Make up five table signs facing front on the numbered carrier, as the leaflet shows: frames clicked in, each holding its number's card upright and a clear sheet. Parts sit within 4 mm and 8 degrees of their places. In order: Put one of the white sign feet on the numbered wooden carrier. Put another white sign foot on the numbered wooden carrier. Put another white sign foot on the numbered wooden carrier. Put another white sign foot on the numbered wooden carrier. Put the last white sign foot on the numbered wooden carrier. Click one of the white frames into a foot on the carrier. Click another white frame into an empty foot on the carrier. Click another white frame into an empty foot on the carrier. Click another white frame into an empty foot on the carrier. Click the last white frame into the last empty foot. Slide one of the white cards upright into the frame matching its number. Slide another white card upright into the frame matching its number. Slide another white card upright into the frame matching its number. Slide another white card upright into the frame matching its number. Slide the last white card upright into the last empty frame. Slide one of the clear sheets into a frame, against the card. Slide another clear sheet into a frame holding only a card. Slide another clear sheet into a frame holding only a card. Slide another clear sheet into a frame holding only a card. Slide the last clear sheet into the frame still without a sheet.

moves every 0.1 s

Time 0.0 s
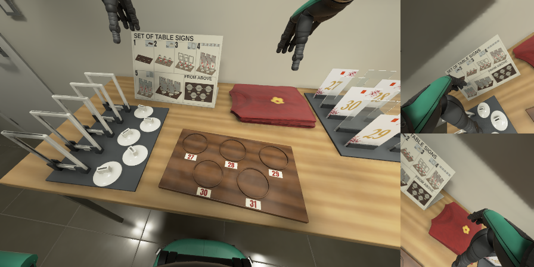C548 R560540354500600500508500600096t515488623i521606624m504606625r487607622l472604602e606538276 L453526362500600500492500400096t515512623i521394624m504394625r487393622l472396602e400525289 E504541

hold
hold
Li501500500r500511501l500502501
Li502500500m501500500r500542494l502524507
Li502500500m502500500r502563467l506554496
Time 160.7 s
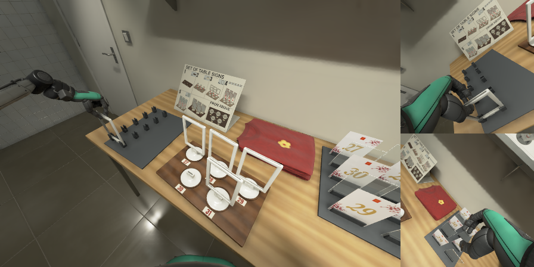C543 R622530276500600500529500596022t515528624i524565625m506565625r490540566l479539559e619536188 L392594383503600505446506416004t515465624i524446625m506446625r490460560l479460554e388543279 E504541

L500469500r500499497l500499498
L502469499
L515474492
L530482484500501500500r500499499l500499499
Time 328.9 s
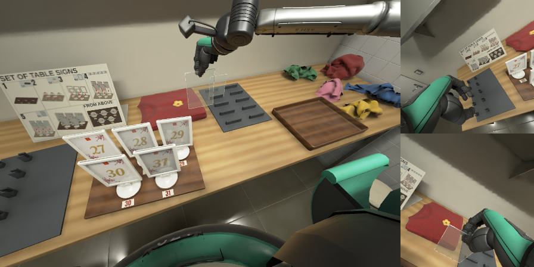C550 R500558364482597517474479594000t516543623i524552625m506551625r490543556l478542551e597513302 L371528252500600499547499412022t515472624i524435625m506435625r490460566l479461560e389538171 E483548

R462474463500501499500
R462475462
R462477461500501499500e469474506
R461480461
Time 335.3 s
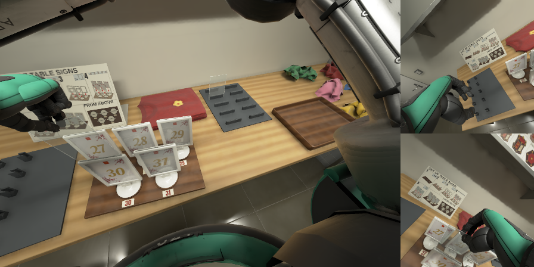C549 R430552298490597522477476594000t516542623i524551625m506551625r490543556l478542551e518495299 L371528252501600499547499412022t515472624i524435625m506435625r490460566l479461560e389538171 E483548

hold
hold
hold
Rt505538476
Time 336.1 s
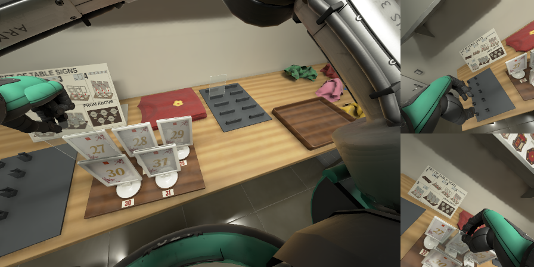C550 R431554298487597521479477595000t516542623i524551625m506551625r490543556l478542551e518497300 L371528252501600499547499412022t515472624i524435625m506435625r490460566l479461560e389538171 E483548

R513515502497501509500e514519520
R513517503498501509500e514520519
R508522502499501506500e506528517
R503529502e499535515
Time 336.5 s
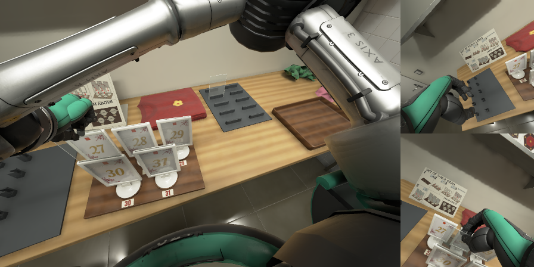C550 R435562299478596519482477596000t516542623i524551625m506551625r490543556l478542551e523506308 L371527252500600499547499412022t515472624i524435625m506435625r490460566l479461560e389538171 E483548

R500534501e495536511
R500536500e494536508
R500534500e495536507
R500528500e497535505
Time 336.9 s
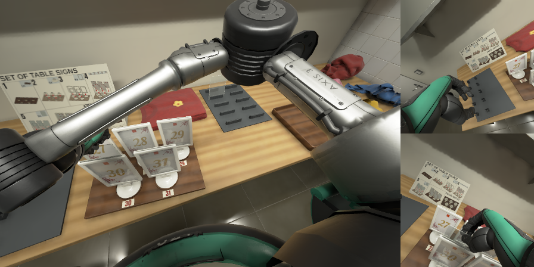C550 R435576299478596519482477596000t516542623i524551625m506551624r490543556l478542551e521521312 L371528252501600499547499412022t515472624i524435625m506435625r490460566l479461560e389538171 E483548

R500525500e499532504
R500521500e499528502
R500512500e500517501
hold
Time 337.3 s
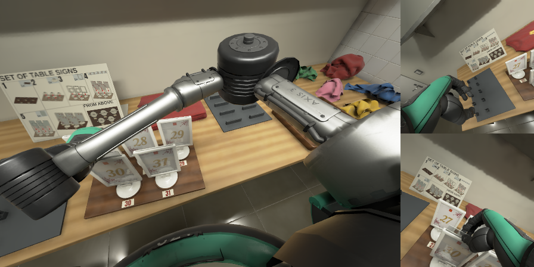C550 R435582299478596519482477596000t516542623i524551625m506551624r490543556l478542551e521531313 L371528252500600499547499412022t515472624i524435625m506435625r490460566l479461560e389538171 E483548

hold
hold
R501500500
hold
hold
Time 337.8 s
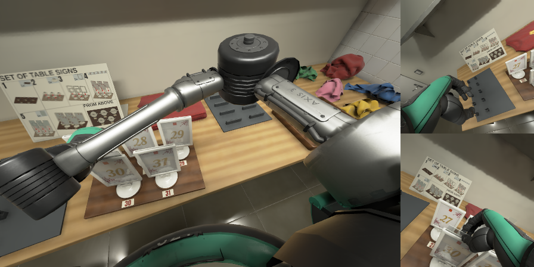C550 R435582299478596519482477596000t516542623i524551625m506551624r490543556l478542551e521532313 L371527252501600499547499412022t515472624i524435625m506435625r490460566l479461560e389538171 E483548

hold
R500499500t502521491i497489495m499488493
R501499501t501500500i500499500m500499500
Rt500499500i500501500m501501500
Rt500499500i500502500m503502500
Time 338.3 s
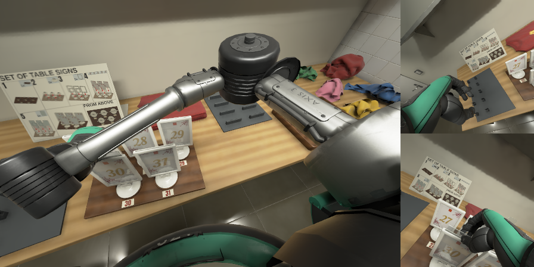C550 R435582299478596519482477596000t516539624i525552625m505552625r490543556l478542551e521531313 L371527252501600499547499412022t515472624i524435625m506435625r490460566l479461560e389538171 E483548

Rt500500499i500502499m501502499
Rt500499499i500503499m500502499
Rt499491500i500509500m500510500r500498503l500499503
Rt499488501i499510501m500511501r500497504
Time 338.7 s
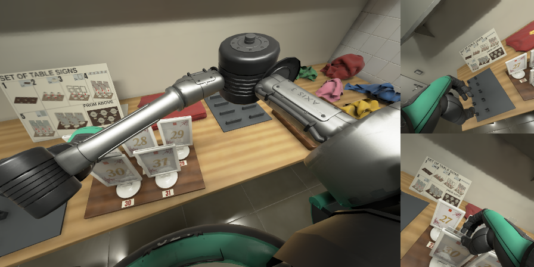C550 R435582299478596519482477596005t516537623i525557624m506557624r490542557l478542551e521531313 L371527252501600499547499412022t515472624i524435625m506435625r490460566l479461560e389538171 E483548

Rt499492501i499508501r500498506l501498506
Rr500500504l500499503
R501493500r500500502l500500503
R502481501r500500502l500500502
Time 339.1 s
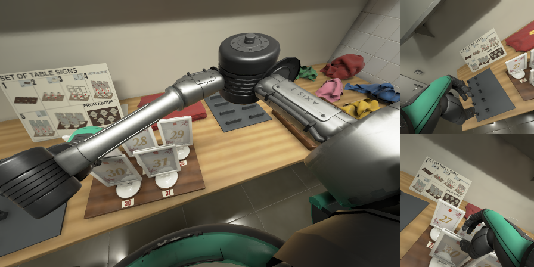C550 R435582299478596519482477596021t515529624i524565625m506565625r490541563l478540556e521531313 L371527252501600499547499412022t515472624i524435625m506435625r490460566l479461560e389538171 E483548

R510476508r500500502e512481504
R524483521r500500502e529477510
R536492531500501499500r500500502l501500501e542481513
R541498535500501498500e547492513
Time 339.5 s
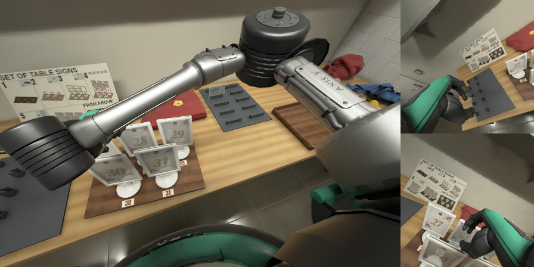C550 R444575306478596519482477596021t515529624i524565625m506565625r490540565l478540558e532524317 L371528252501600499547498412022t515472624i524435625m506435625r490460566l479461560e389538171 E483548

R541499535500501498500
R540502534500501498500l500499501
R539499534500501498500
R539500534500501498500
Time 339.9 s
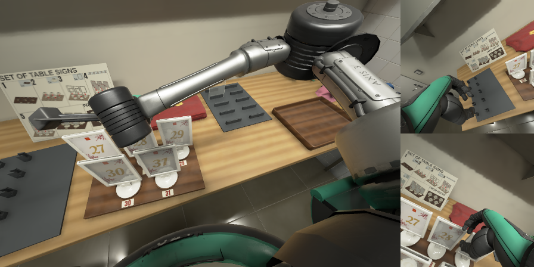C550 R460575320481596520483477596021t515529624i524565625m506565625r490540566l479539559e552522319 L371527252501600499547499412022t515472624i524435625m506435625r490460566l479461560e389538171 E483548

R540501534500501498500
R540501534500501498500
R540500534500502498500
R540500534500502498500
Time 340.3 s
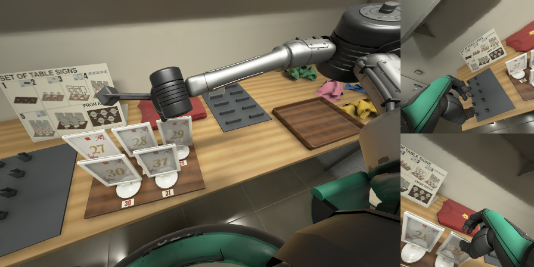C550 R476575334483597520484478596021t515529624i524565625m506565625r490540566l478539560e571523317 L371527252501600499547499412022t515472624i524435625m506435625r490460566l479461560e389538171 E483548

R536500531500501498500
R531501527
R522500518
R511500509
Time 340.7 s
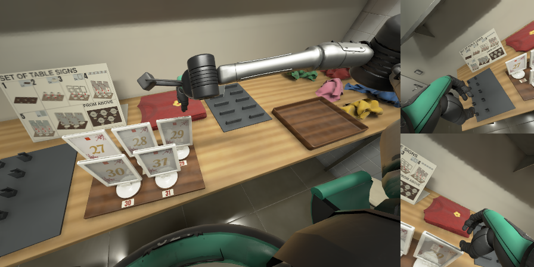C550 R488576344485597519484478596021t515529624i524565625m506565625r490540566l478539560e585524312 L371527252501600499547499412022t515472624i524435625m506435625r490460566l479461560e389538171 E483548

hold
hold
hold
hold
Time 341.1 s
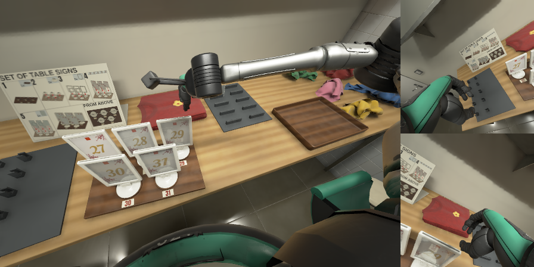C550 R489576345485597520484478596021t515529624i524565625m506565625r490540566l478539560e586524312 L371527252501600499547499412022t515472624i524435625m506435625r490460566l479461560e389538171 E483548

hold
B502499505
B509496519
B519493538
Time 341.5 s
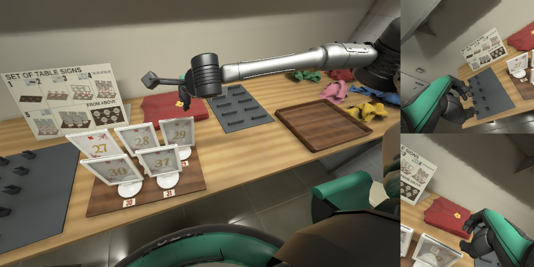C549 R489575345485597520484478596021t515529624i524565625m506565625r490540566l478539560e587524311 L371527252500600499547499412022t515472624i524435625m506435625r490460566l479461560e388538173 E483548

B527490553
B531489559
B529489557
B523492546
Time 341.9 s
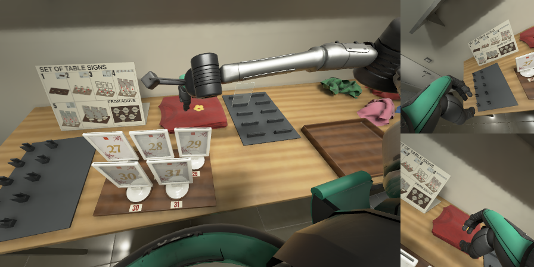C550 R489576345485597519484479596021t515529624i524565625m506565625r490540566l478539560e587524308 L371527252500600498547498412022t515472624i524435625m506435625r490460566l479461560e388537170 E483548

B513495527
hold
hold
hold
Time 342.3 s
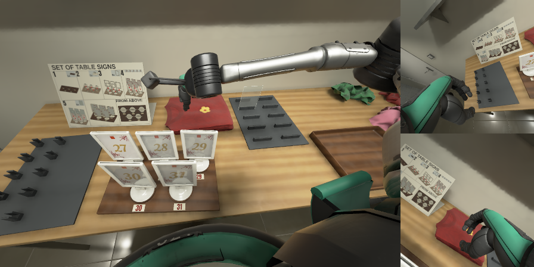C549 R489575345485597520484478596021t515529624i524565625m506565625r490540566l478539560e586524313 L371527252501600499547499412022t515472624i524435625m506435625r490460566l479461560e389538172 E483548

hold
hold
hold
hold
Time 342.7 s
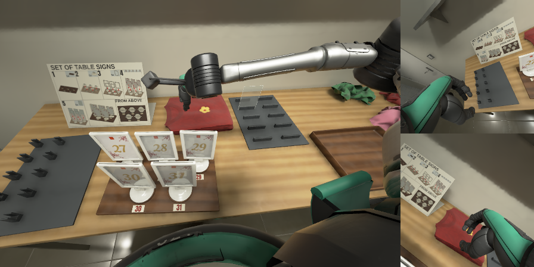C550 R489576345485597519484478596021t515529624i524565625m506565625r490540566l478539560e586524311 L371527252500600499547498412022t515472624i524435625m506435625r490460566l479461560e389538170 E483548

hold
hold
hold
R510502509
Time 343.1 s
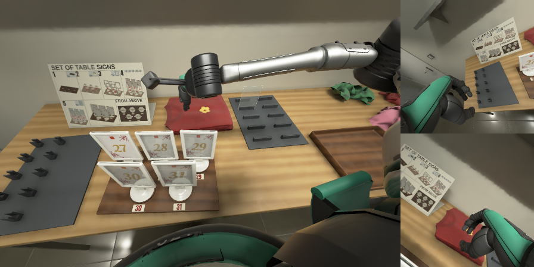C550 R489575345485597520484478596021t515529624i524565625m506565625r490540566l478539560e586524312 L371527252500600499547499412022t515472624i524435625m506435625r490460566l479461560e389538171 E483548

R520505518
R532507527500501501500
R539508531
R543509534499501501500
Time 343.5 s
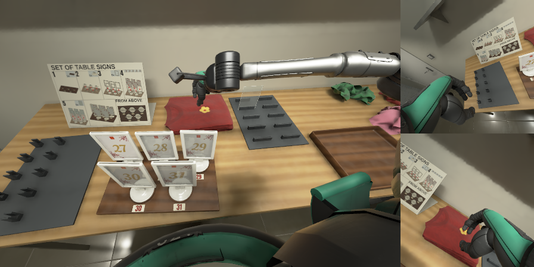C550 R502578356485597519485478596021t515529624i524565625m506565625r490540566l478539560e596527306 L371527252501600499547499412022t515472624i524435625m506435625r490460566l479461560e389538171 E483548

R543509534499501501500
R542508535500502501500
R542509535
R542509535500501501500
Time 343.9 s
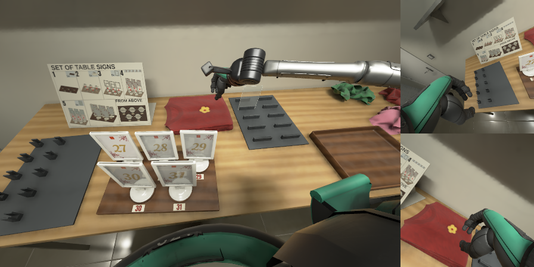C550 R519582370484597519487479597021t515529624i524565625m506565625r490540566l478539560e605530298 L371527252501600499547499412022t515472624i524435625m506435625r490460566l479461560e389538171 E483548

R542509535500501501500
R542508535500501501500e510499490
R542509534500501501500
R542508535500502501500
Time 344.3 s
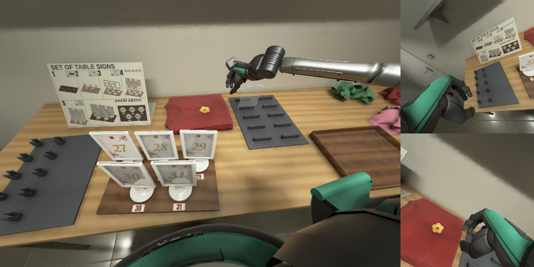C550 R536586384483597518488479597021t515529624i524565625m506565625r490540566l478539560e609530294 L371527252500600499547499412022t515472624i524435625m506435625r490460566l479461560e389537171 E483548

R542509534
R542508535500501501500
R542509535500501501500
R542509535500502501500
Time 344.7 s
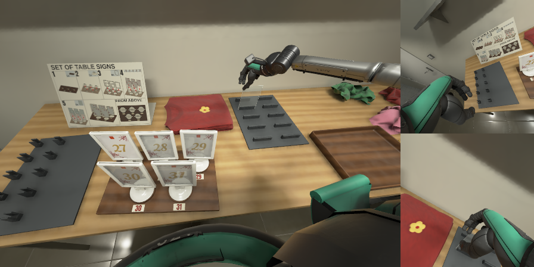C550 R553589398482597518490480598021t515529624i524565625m506565625r490540566l478539560e609532294 L371527252500600499547499412022t515472624i524435625m506435625r490460566l479461560e389538171 E483548

R542509534500502501500
R539508532500502501500
R534507529
R525505521
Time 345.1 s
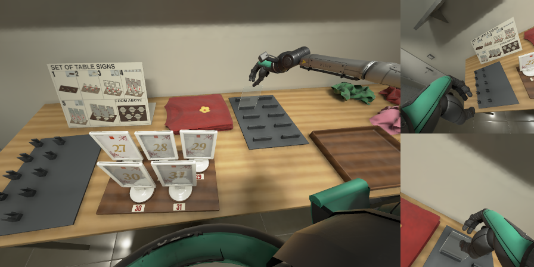C550 R568593410481597518492481598021t515529624i524565625m506565625r490540566l478539560e605533298 L371527252500600499547499412022t515472624i524435625m506435625r490460566l479461560e389537171 E483548

R516503513
R508501506
hold
hold
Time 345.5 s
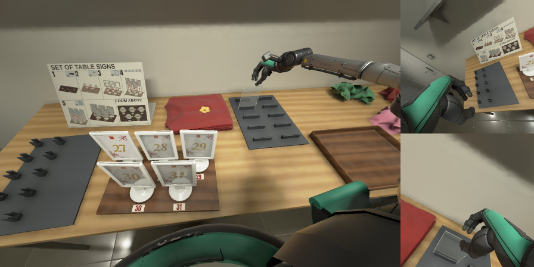C550 R571593413481597518492480598021t515529624i524565625m506565625r490540566l478539560e604534300 L371527252500600499547499412022t515472624i524435625m506435625r490460566l479461560e389538171 E483548

hold
hold
R500509502
R500518504500499500500t500502500i500497500m500497500
R500523504t500504500i500495500m500495500
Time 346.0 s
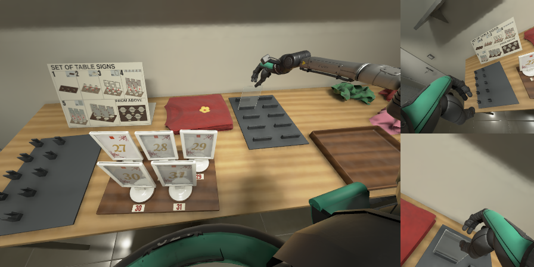C550 R571597413481597518492480598020t515529624i524564625m506564625r490540566l478539560e603536301 L371527252500600499547499412022t515472624i524435625m506435625r490460566l479461560e389538171 E483548

R500519502t500504500i500495500m500495500
R500512500t500504500i500495500m500495500
Rt500504500i500495500m500495500
Rt500504500i500495500m500495500
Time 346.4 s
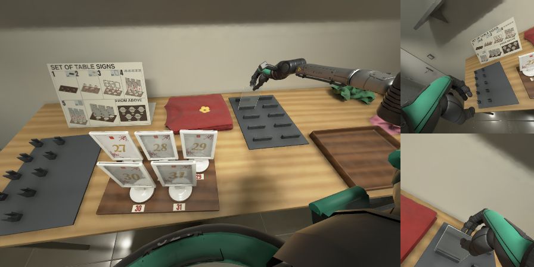C550 R571602414481596518492480598008t515534624i524558626m506558626r490540566l478539560e601538302 L371527252500600499547499412022t515472624i524435625m506435625r490460566l479461560e389537171 E483548

Rt500504500i500494500m500494500
Rt500504500i500494500m500495500
Rt500504500
Rt500504500
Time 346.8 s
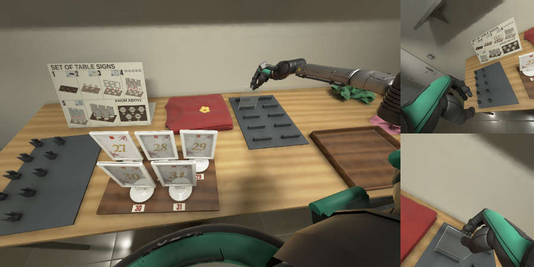C550 R571602414481596518492480598000t515538625i524552626m506552626r490540566l478539560e601538302 L371527252500600499547499412022t515472624i524435625m506435625r490460566l479461560e389538171 E483548

Rt502516494i497491496m499492495r500500499l500500499
Rt504532483i495483492m498483490r500500497l501500497
Rt507543472i493477487m498478485
Rt507541473r500500497l501501497
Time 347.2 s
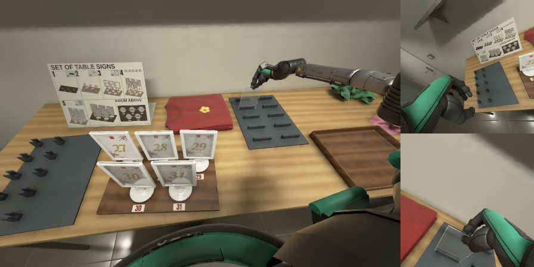C550 R571602414481596518492480598000t515542623i523551625m506551625r490540563l479539557e601538302 L371527252500600499547499412022t515472624i524435625m506435625r490460566l479461560e389538171 E483548

Rt507541473i494476487m497477485r500500497l501501497
R500498500
R500491500r500500497l500500498e501494499
R500482500e502490499
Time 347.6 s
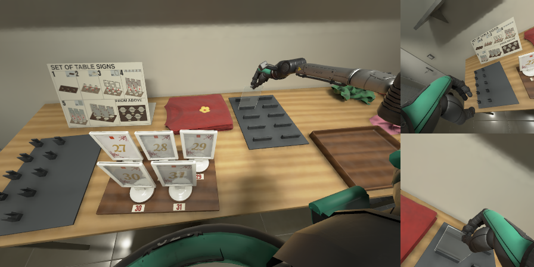C550 R571601414481597518492480598000t515542623i524550625m506551625r490540560l479540554e601537302 L371527252500600499547499412022t515472624i524435625m506435625r490460566l479461560e389538171 E483548

R500475500r500501497l500500498
R500473499
R500476499
R501480500r500501499l500501499
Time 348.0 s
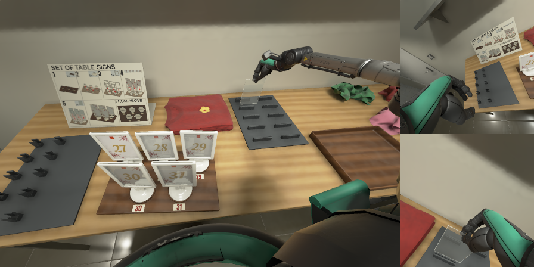C550 R571591414481596518492480598000t515542623i524550625m506551625r490541557l479540552e603533301 L371527252500600499547499412022t515472624i524435625m506435625r490460566l479461560e389538171 E483548

R500489500
hold
Rr499501499l500501499
hold
hold
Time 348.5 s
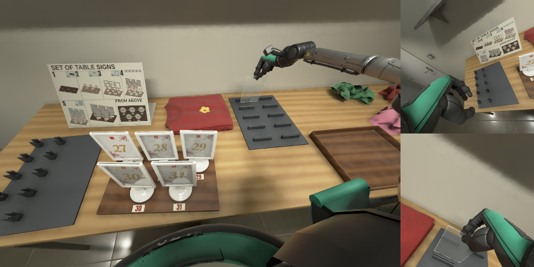C550 R571589414481597518492480598000t515542623i524550625m506551625r490542556l478542551e603533301 L371527252500600499547499412022t515472624i524435625m506435625r490460566l479461560e389538171 E483548

R488494493
R474488484
R462483476500501500500
R456483471500501499500
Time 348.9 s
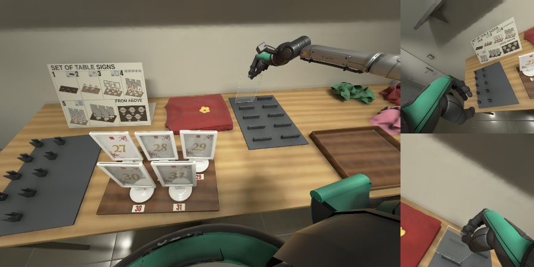C550 R560584407481596518493480598000t515542623i524550625m506551625r490542556l478542551e606531298 L371527252500600499547499412022t515472624i524435625m506435625r490460566l479461560e389538171 E483548

R452483470500501499500
R451484470500501499500
R451484470500501499500
R451484470500501499500e493491505
